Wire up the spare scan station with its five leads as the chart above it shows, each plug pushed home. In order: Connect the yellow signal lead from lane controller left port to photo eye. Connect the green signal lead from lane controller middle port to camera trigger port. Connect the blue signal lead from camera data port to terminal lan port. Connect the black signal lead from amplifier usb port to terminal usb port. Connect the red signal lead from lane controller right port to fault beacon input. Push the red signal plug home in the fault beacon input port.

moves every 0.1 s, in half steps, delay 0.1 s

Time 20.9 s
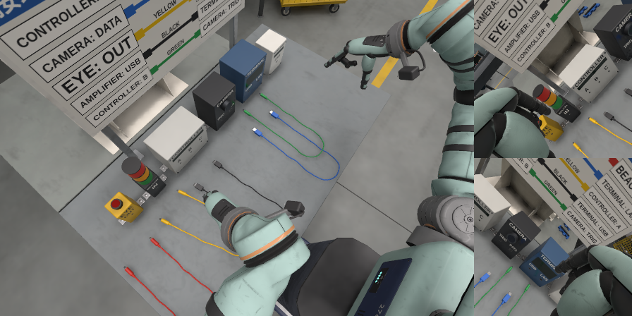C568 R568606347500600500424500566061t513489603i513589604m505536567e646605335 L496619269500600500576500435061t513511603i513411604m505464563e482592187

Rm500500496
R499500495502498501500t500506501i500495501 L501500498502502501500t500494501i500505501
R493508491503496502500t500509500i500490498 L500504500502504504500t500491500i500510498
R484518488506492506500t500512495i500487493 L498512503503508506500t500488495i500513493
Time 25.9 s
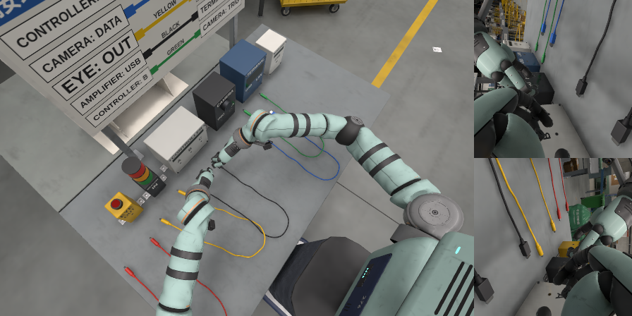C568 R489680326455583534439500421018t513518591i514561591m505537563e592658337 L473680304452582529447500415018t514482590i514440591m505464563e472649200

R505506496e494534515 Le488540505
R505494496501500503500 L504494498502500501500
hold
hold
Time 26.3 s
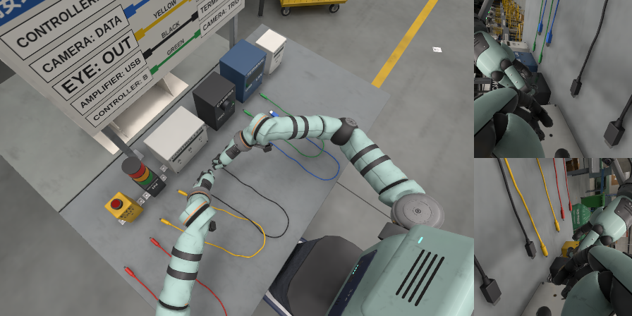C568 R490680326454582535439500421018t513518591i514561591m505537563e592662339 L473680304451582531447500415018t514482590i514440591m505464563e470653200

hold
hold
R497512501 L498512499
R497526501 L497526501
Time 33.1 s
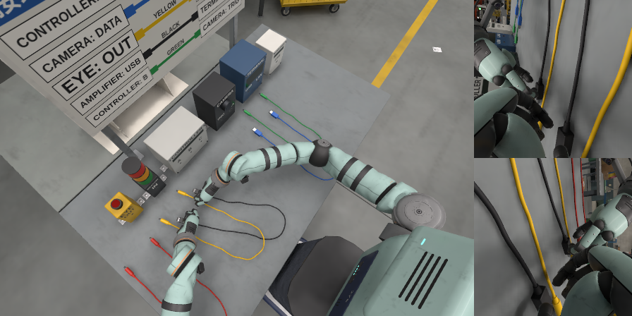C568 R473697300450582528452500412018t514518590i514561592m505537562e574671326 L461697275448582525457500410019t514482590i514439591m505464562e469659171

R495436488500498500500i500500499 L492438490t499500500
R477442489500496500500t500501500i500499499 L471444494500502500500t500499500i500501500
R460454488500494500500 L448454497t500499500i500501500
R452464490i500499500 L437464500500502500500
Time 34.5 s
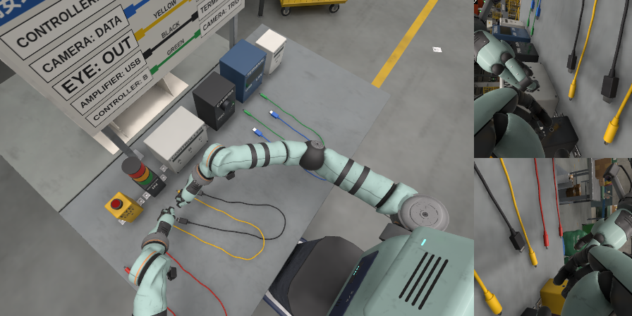C568 R461682296449582525456500410018t514518591i514561591m505537562e562660318 L445682274449582526455500411018t514482591i514439592m505464562e468651171

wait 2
R504496500
hold
R502502501 L503502499
R499514506500498500500 L502514501500498500500
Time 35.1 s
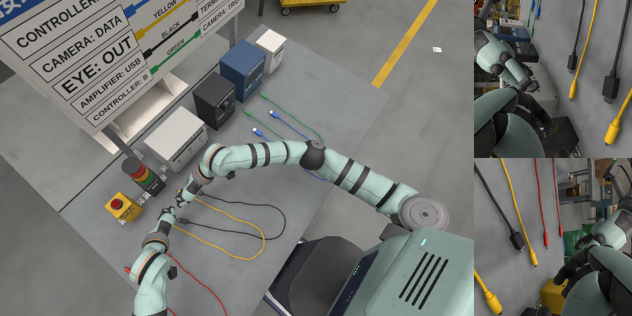C568 R461682296449582525456500410018t514518591i514561591m505537562e562660318 L446682274449582526455500411018t514482591i514439592m505464562e468651172

R494530510499496502500 L500530504500496500500
R487548513499492502500 L497548505500496500500
R485560514502492501500 L497560505500496500500
R488562512502494501500 L498562503500496500500
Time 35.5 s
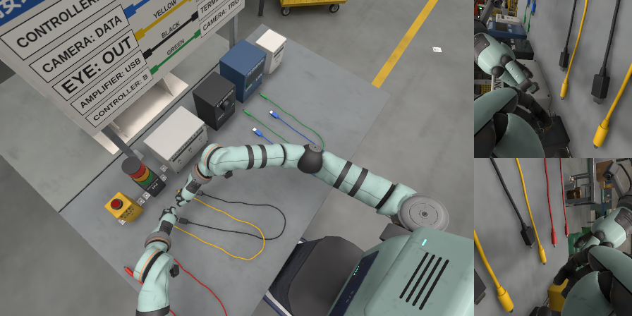C568 R459691299448582523460500408018t514518591i514561591m505537562e560664314 L445691275448582524457500410018t514482591i514439592m505464562e469657173

R495552509 L501554503
R501540503 L503542502
R504528500 L503526499
R504514500 L503514499500498500500
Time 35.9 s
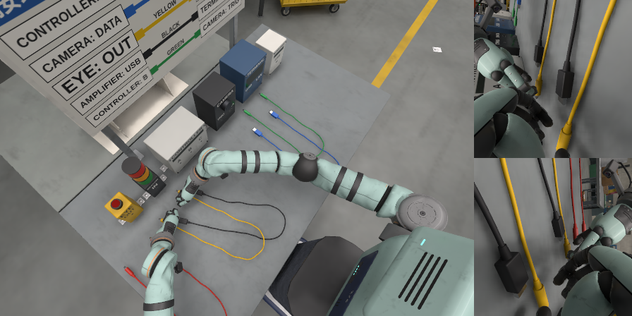C568 R457702300447582522462500408018t514518591i514561591m505537562e559669311 L444702276448582524458500409018t514482591i514439592m505464562e469662173

R504504500 L504504500
hold
hold
hold
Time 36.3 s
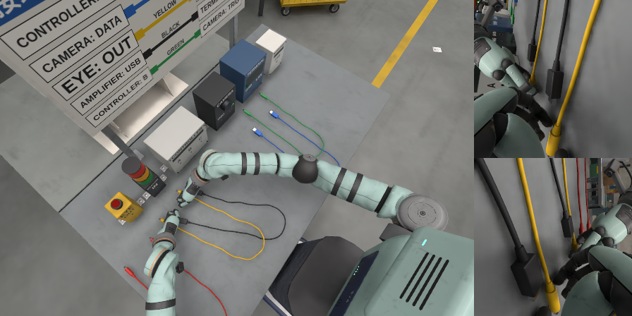C568 R457704300447582522462500408018t513518590i514561591m505537562e559669310 L444704276448582523459500409018t513482591i514439591m505464562e469662173

Rt501504500i501495500 Lt501496500i501505500
hold
Rt501504500 Lt501496500
Ri500496500 Li501505500
Rt500502500i500496500 Lt500498500
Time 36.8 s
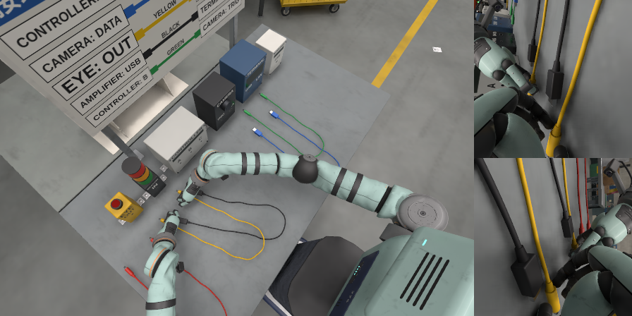C568 R457704300447582522462500408011t514522590i515556591m505537562e559669310 L444704276448582524459500409012t514478590i515444591m505464562e469662173

Rt500502500i500496500 Lt500498500i500505500
Rt501503500i501496500 Lt501497500i500504501
Rt501503500i501496500 Lt501497500i500504501
Rt500503500i500496500 Lt501497500i501504500
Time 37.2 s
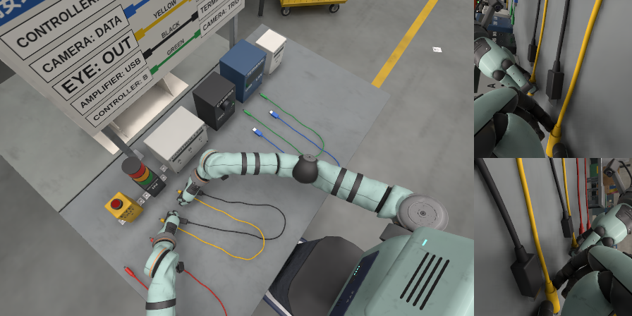C568 R457704300447582522462500408006t514525590i515551591m505537562e559669310 L444703276448582524459500409006t514475590i515449592m505464562e469662173

Rt500503500i500496501 Lt500497500i500505500
Rt500503500i500496501 Lt500497500i500505500
Rt500500499i500499500 Lt500499500i500501500
Rt501503498i501497498m500500498 Lt501498499i501502499m500500499
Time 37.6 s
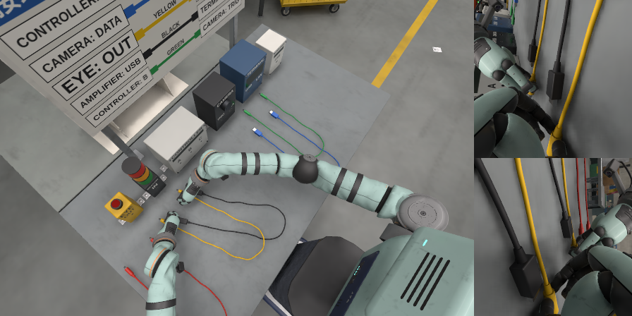C568 R457704300447582522462500408003t514527591i515548592m505537562e559669310 L444703276448582524459500409003t514473591i515452592m505464562e469662173

Rt501507496i501494495m500500497 Lt501495497i501506497m500500497
Rt501508496i501493495 Lt501492496i501508496
Rt501509496i502492496m500500497 Li501508496m500500497
R503494499t501507497i502493497 L503498499t501491497i502509496m500500497
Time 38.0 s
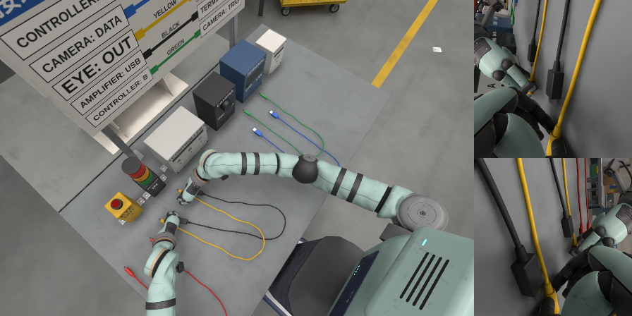C568 R457704300447582522462500408003t515527590i516548591m505537559e559669310 L444704276448582523459500409002t515472590i515452591m505464559e469662173

R503490499t501504499i501495499m500500497 L503494499
R504482500t500503499i499496499 L501484498m500500497
R505472499m500500497 L503474499t501492496
R506460497 L504460500t501495497i500506496m500500497
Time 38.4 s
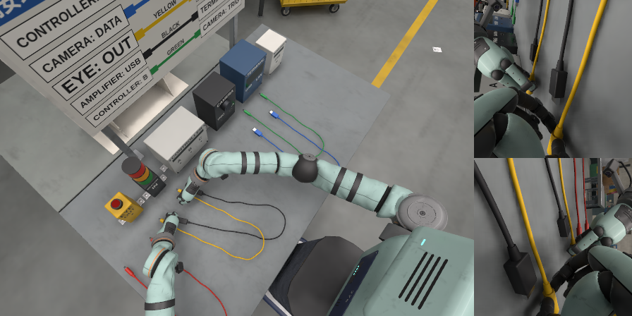C568 R457701300447582522462500408003t515527590i515547592m505537556e559668311 L444701276448582523459500409001t515472590i517452592m505464556e469661173

R509448496m500500498 L503448499t501497499i499504498
R514442499499502502500 L499440497500502500500m500499498
R520440505499506502500 L496438495500506500500
R527444518500512500500e518474532 L486444489500512500500
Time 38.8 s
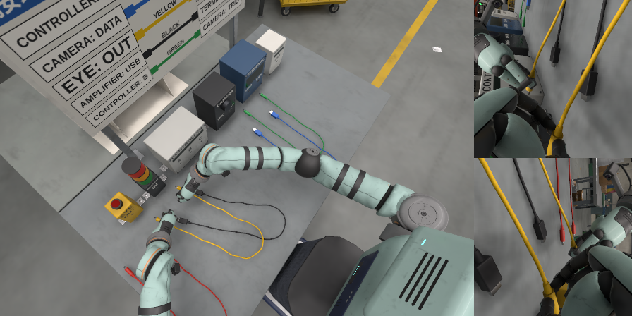C568 R459689301447582523459500409003t514527590i515547592m505537554e561664315 L443689275449582525457500410002t515473590i515452592m505463553e468655173

R535450532500520500500t501505498i501496497m500501499 L476452481500518500500
R538458541498524499500i501495497 L473458479500522500500
R538466546498526499500t501507497i501494496 L471466478500524500500t500496498
R531474539500522500500i502493496 L473474482500520500500t500495498i501505497
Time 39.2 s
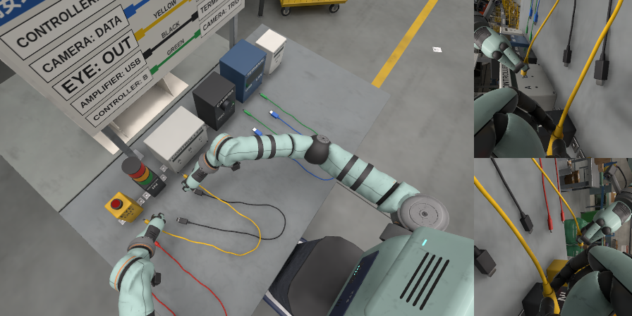C568 R467680309452582532444500417003t515527590i515547591m505538553e569659325 L437680271453582533443500418003t515473590i515453592m505463553e468653171

R521482527500516500500t501508497i502492496 L482480487500514500500t500494497i501506496
R514488515500510500500i501493496 L491486492500508500500t500495498i501505497
R509494505t500504499i499496498m500500499 Lt501497499i501504498
Rt500503499i499497498
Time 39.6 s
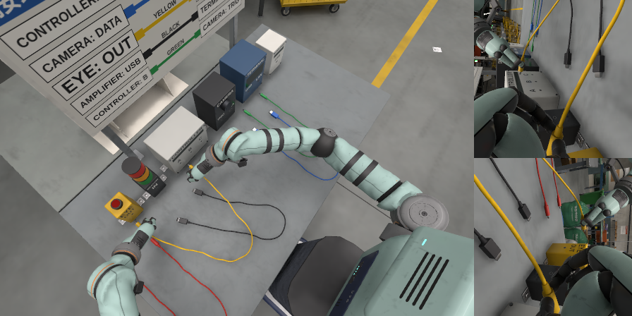C568 R469678313455582536437500422003t515527590i515547591m505538553e572658328 L434678269456582536437501422003t515473590i515453592m505463553e468652172

hold
Rm500500501 Lt500496498
hold
R502500501 L502500501
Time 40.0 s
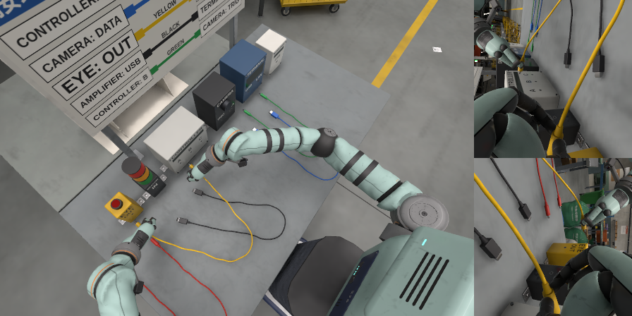C568 R469678313455582536437500422003t515527590i515547591m505538553e572658328 L434678269456582536437501422003t515473590i516453592m505463553e468652172

R498508503498498499500 L500508504
R491520507 L495520509499500502500
R485536510498498499500 L487534513
R480544514498498496500 L483542518501500503500
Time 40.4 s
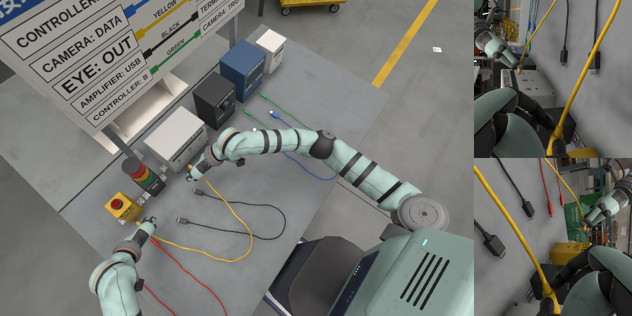C568 R467683315455583534439500421003t515527590i515547591m505538553e570661326 L432683271456582536437500422003t515473590i516453592m505463553e468655175

R479546516t500505498i501496498 L482544519
R482538515498500499500i501495497 L483536518i500505497
R485524514498500499500t500506497i501494497m500500499 L486522515t500495498i501506497
R489510510t501507497i501493496 L491510511t500494497i501507496
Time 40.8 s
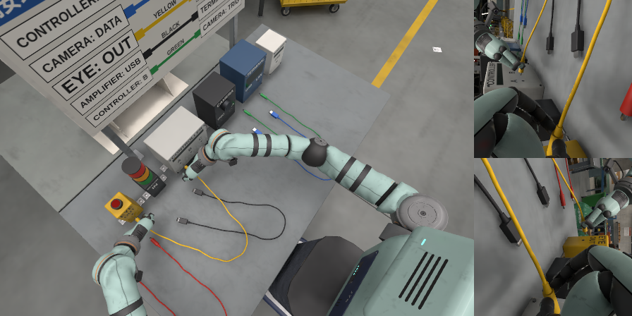C568 R462692318457584532439500421003t515527590i515547591m505538553e566663321 L428692275455582536437500422003t515473590i515453592m505463553e469660181

R494502506t501508496i502492495 L494502506t500496499i501504498
Rt501505497i501495497 L500498504
Rt500503498i500497498 L502496501
R503496499t500503499
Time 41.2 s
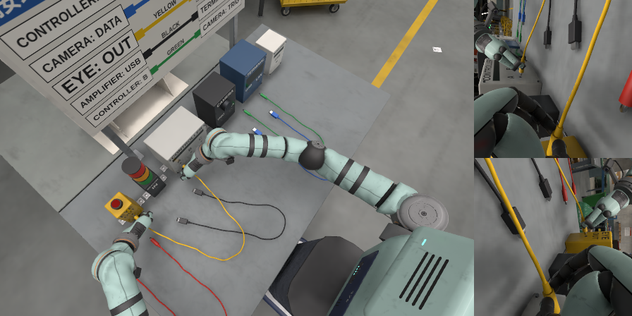C568 R461693319457584533439500421003t515527590i516547591m505538552e564663319 L426693276455582536437500422003t515473590i516453592m505463553e469661183

Rm500500501
hold
R504496500 L502496501
R503496502
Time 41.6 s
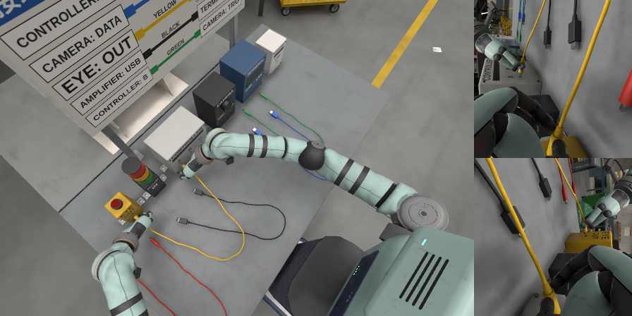C568 R460693319457584533439500421003t515527590i515547591m505538553e564663319 L426693276455582536437500422003t515473590i516453592m505463553e469661183

R501496503 L501494503
R498496503 L497494505
R497496505 L496496507
R497496505 L497496505
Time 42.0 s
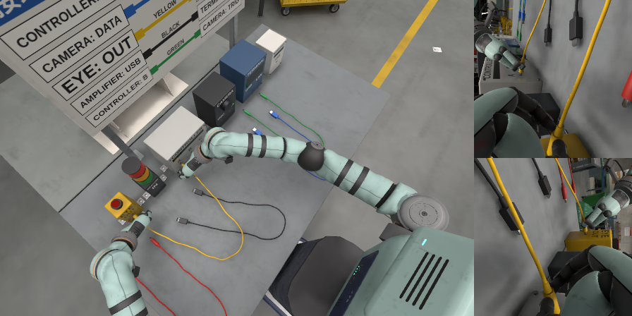C568 R459693320457584533439500421003t515527590i515547591m505538553e563662317 L425693277455582536437500422003t515473590i516453592m505463553e469661185

R500496504t500504498i501496498 L497496505t500496498
R501498503t500505498i501495498 Lt500495498i501505497
Rt500506498i501494498 Lt500494498i501506497
Rt500507497i501494497m500500499 Lt500493497i501507496
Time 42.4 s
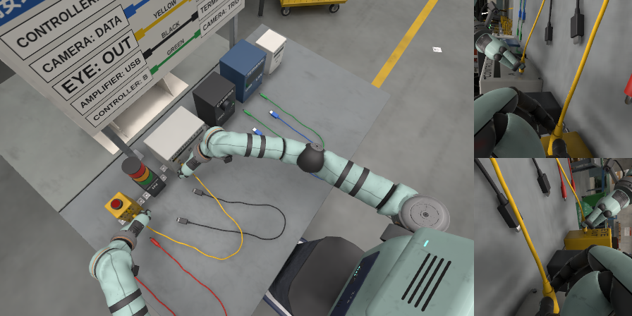C568 R459693321457584533439500421003t516527590i516547591m505538553e562661317 L425692278455582536437500422003t515473590i516453591m505463553e469661186

Rt499508497i501493496 Lt500492497i501508496
R501498503500498500500t500513494i502489493m500499500 L499498502t501487494i502512493
R499496506500496500500t501518490i504484489m500500501 L496498502500504500500t502482490i504517488
R498496508500496500500t501519489i504483488 L494496503t502481489
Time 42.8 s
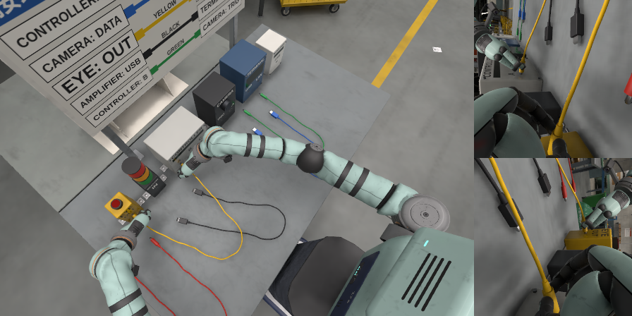C568 R459693321456584532440500420002t516528590i516547591m505537553e561661316 L425692278455582537436500423002t516473590i516453591m505463553e469661186

R497496510500496500500i503482488 L491498507500504500500t501480489i504518487
R496498511t500519489m500500499 L490498506
R496500511 L489498507
R495500513500500500500 L488500509500500500500
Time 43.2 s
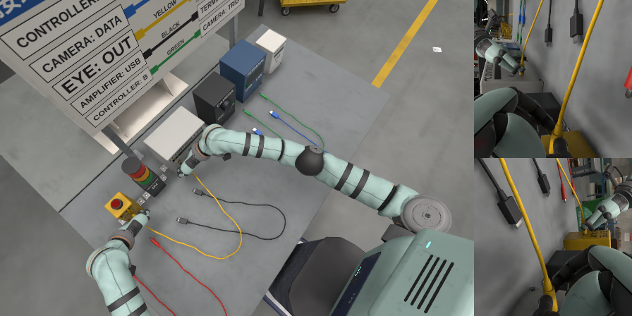C568 R458692321456584531442500418002t517528590i516547591m505538553e559660314 L424692278456582538435500424002t517472591i516453591m505463553e469661189

R492500514 L487502511
R492502514500498500500 L488502509500500500500
R494500510 L490500506
L489500507
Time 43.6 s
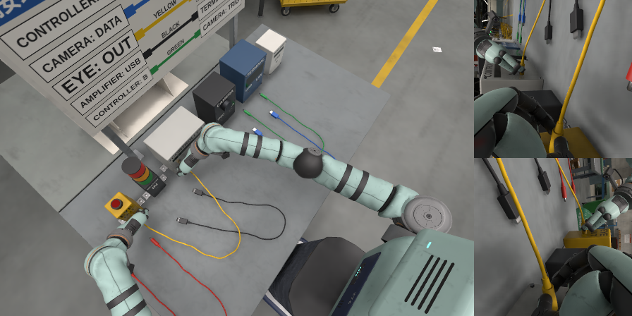C568 R457693322455584530443500418001t519529590i516547591m505538553e557658311 L423692279456581538434500425002t518472591i516453591m505463553e469661191

L489500507500500500500
R497500510
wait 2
Rt499511495i502489494 Lt499489494i502511494
Rt500501500i500499500 L492500505t500499500i500501500
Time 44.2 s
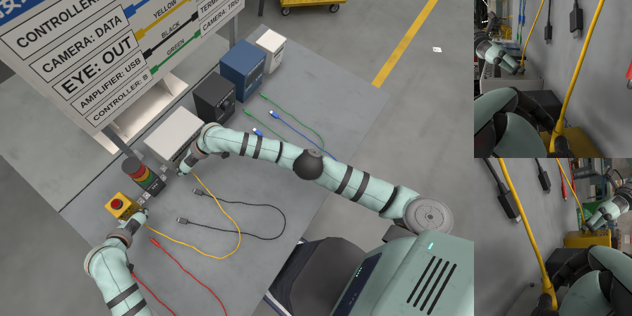C568 R457693322455584531443500418001t519529590i516547591m505538553e556657310 L423692279456581538434500425002t519472590i516452591m505463553e469661192

R499498506t500499500i501500500 Lt500501500i500499500
R502498501t499498500i500501499 L499498502t499502500i500499500
R506496497t499497500i500502500 L508496498t499503500i500498500
R514490492502498501500t500497500i500503500 L514488492499502502500t500503500i500498500
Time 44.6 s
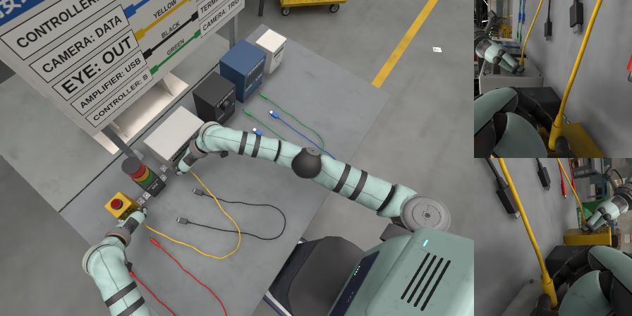C568 R456693324456584530443500418004t519527590i516549591m505538553e557658312 L421693280457582538434500425004t519474590i515451592m505463553e469661190

R523478485t498492500i499509500m500499503 L521478484t498508500i499491500m500501503e497490482
R530470481t497493501m500499506 L529472482t497506500m500500505e496486472
R538464476t496497501m500499507 L535462479t497503500m500500505
R545458475t497500500m500500505 L542458476t497500500m500500505
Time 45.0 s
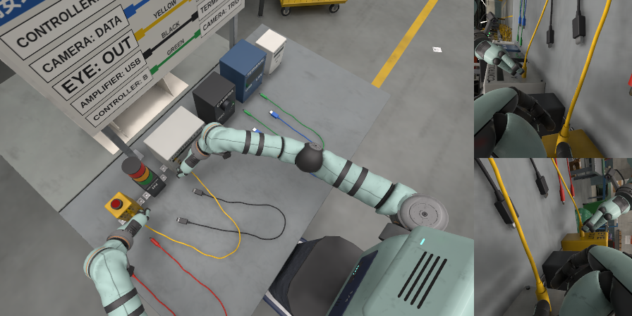C568 R460689320455584531444500417015t517519590i515557591m505536557e564661320 L426688277456581538433499425015t517480590i515443592m505463557e468658183

R551460484m500500504 L553460489m500500504
R555470497498502499500e542496539 L559466509m500500503
R559482518 L569480533
R561490534499502502500 L576490552
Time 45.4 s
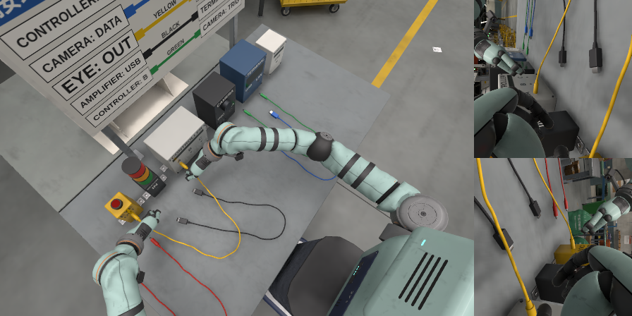C568 R471682318455584532443500418015t514520590i515558591m505536562e574660329 L437681276456581538434499425015t514480590i514442592m505463562e468654178

R562494541499504502500 L579496563
R562496544500504500500 L582496567
R564496545500504500500 L580496566501502498500
R564496545500504500500 L581496564
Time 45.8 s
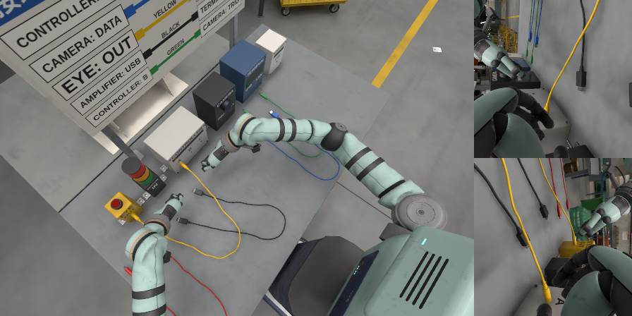C568 R484681327455583533440500420015t514520590i515558591m505536562e588662337 L454681290456582538433499425015t514480590i514442592m505463562e468654188

R562496544500506500500 L581496564e507494562
R562496544500506500500 L580496566
R562498544500504500500 L580496566
R562498544500504500500 L581496564
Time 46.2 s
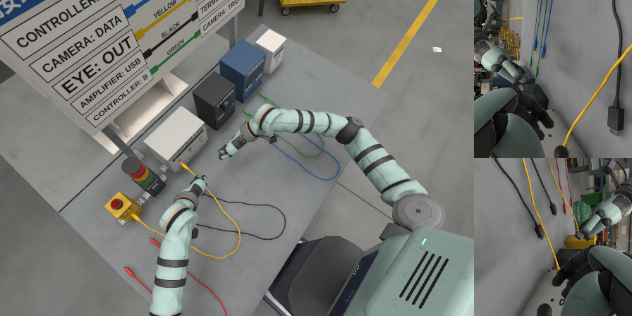C568 R496681335456583535437500422015t514520590i515558591m505536562e598663341 L470681303457582538433499426015t514480590i514442592m505463562e470653198

R561496543500504500500 L581498564500502500500
R561494543500504500500 L579498563
R562496541503504499500 L579496563
R560498540503504499500 L577496562
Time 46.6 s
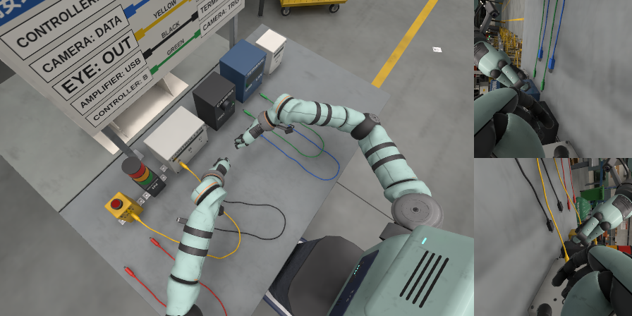C568 R512681346457582537435500424015t514520590i515558591m505536562e616662345 L490681320457582538432499426015t514480590i514442592m505463562e477652219

R557496538500504500500 L572496559
R550496534500504500500 L563498551
R535496523500504500500 L547498535503502499500
R521496512 L530496520
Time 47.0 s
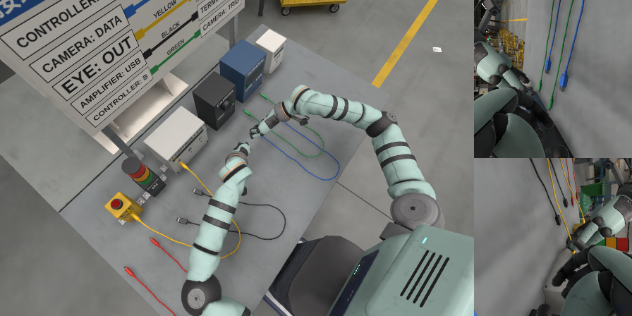C568 R524681355457582539433500426015t514520590i515558591m505536562e626661345 L505681333457582538432499427015t514480590i514442592m505463562e486651231

R510496503 L512496507
hold
hold
hold
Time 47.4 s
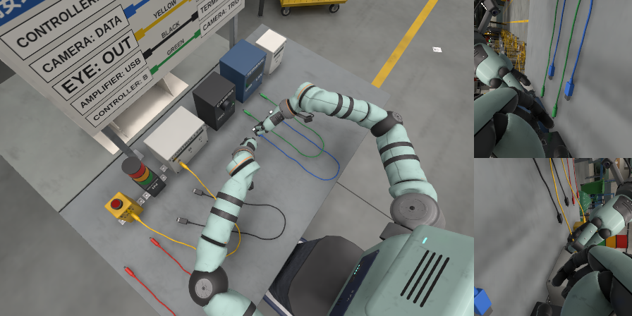C568 R525681356458582539432500427015t514520590i515558591m505536562e627661345 L507681335458582539432500427015t514480590i514442592m505463562e487651233

hold
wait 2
R499496495 L499496495
hold
hold
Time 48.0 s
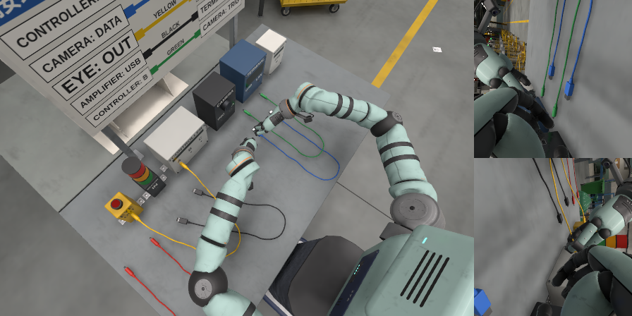C568 R525681356458582539432500427015t514520590i515558591m505536562e627661345 L507681335458582539432500427015t514480590i514442592m505463562e487651232

L500496496
hold
B501497500
B503488501
B505475503
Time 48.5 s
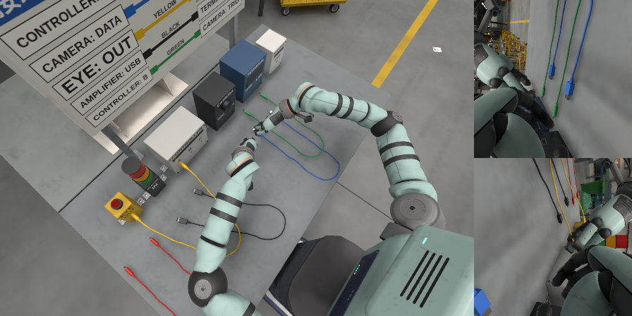C568 R526680357458582539432500427015t514520590i515558591m505536562e628661347 L507681335458582540432500427015t514480590i514442592m505463562e488651234

B508463505
B510453506
B512445506
B513442507
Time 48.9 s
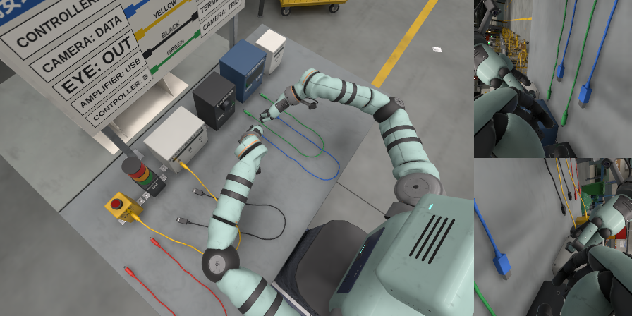C568 R533681375457582538433500425015t514520590i515558591m505536562e635661365 L516681353457582539433500426015t514480590i514442592m505463562e497651250

B513444507
R499496495 B511448506
B509456505
B507467504
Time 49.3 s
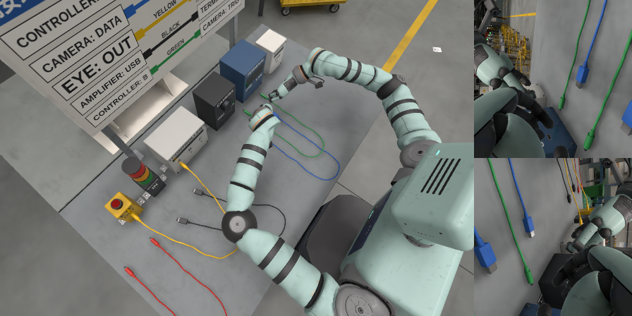C568 R541681394456582537435499424015t514520590i515558591m505536562e643661387 L524681372456582537435500424015t514480590i514442592m505463562e507651268

B505480502
hold
hold
hold
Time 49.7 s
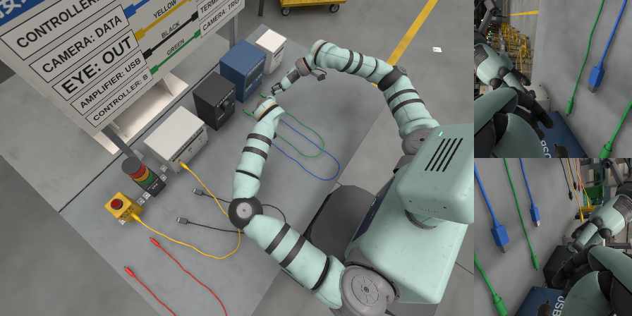C568 R543681398456582537435500424015t514520590i515558591m505536562e645661391 L525681376456582537435500424015t514480590i514442592m505463562e509651272

hold
hold
hold
hold
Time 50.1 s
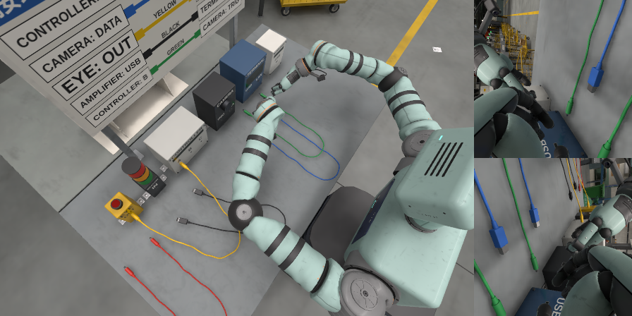C568 R543681399456582537435500424015t514520590i515558591m505536562e645661391 L526681376456582537435500424015t514480590i514442592m505463562e510651273

hold
hold
hold
R497504501 L496504502
